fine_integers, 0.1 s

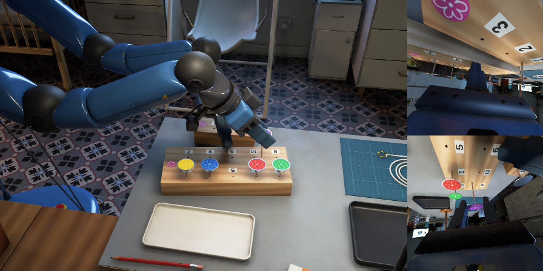R 838 -100 121, 57 27 -77, -43 90 0, 36. L 755 -63 58, 34 -67 -66, 89 45 0, 0. Camera 858 -796 664, -16 77 -62, 98 19 -2
83848,-10028,12062,-5395,24044,1919,3650,75549,-6317,5842,12389,20082,-5562,0

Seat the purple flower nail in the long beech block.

80820,-12696,11929,-7096,23717,2522,0,75523,-6334,5505,12413,20158,-5559,17
